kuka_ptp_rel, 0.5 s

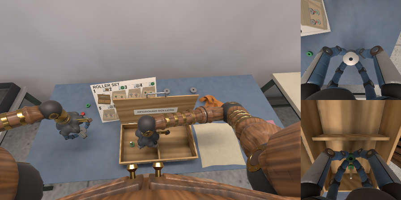R joints 40 47 -122 129 39 -97 -36, 308 0 92, -1 0 -100, -71 71 0, 26, tips 0 -23 178, 22 0 179, 0 22 178, -23 0 179. L joints 86 87 -129 134 -122 66 -79, 380 400 147, 0 0 -100, -70 -71 0, 47, tips 0 34 179, 33 0 179, 0 -33 178, -33 1 180. Torso joints 495. Base. Camera 103 -2 924, 52 -4 -86, -7 -100 0

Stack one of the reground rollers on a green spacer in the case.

R: PTP_REL {A1 -0.09, A2 -0.05, A3 -0.78, A4 -0.65, A5 -0.90, A6 0.69, A7 0.09}
R: GRIP(10.8)
L: GRIP(32.7)
L: SET_ring({ring_x 0.1, ring_y 1.0, ring_z -0.7})
